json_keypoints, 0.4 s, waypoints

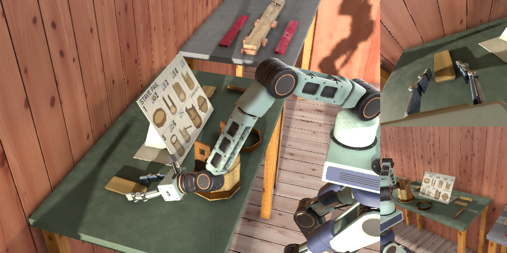R 653 368 847, 90 -6 -43, -6 -100 0, 77. Base. Camera 58 1332 1856, 32 -76 -57, -93 -37 -3
{"arm": {"points": [544.4, 374.8, 898.0, 655.8, 416.3, 846.9, 649.6, 319.6, 846.7]}, "base": [0.0, 0.0, 0.000]}

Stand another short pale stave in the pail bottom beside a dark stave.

{"arm": {"points": [544.4, 374.7, 898.0, 654.1, 390.2, 846.8, 651.3, 345.7, 846.7]}, "base": [0.0, -0.1, 0.000]}
